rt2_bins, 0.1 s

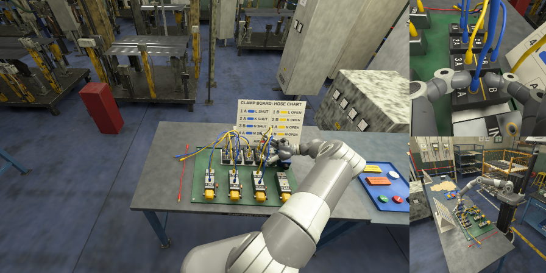R 606 -328 97, 46 79 -41, 88 -47 8, 17, tips 0 -21 158, 30 121 160, 0 19 160, -30 124 157. Base. Head -13 45. Camera 19 138 905, 69 -16 -71, -22 -97 0

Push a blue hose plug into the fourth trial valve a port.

0 128 128 128 128 128 128 238 128 129 128 128 128 128 128 126 128 128 128 128 128 128 128 128 128
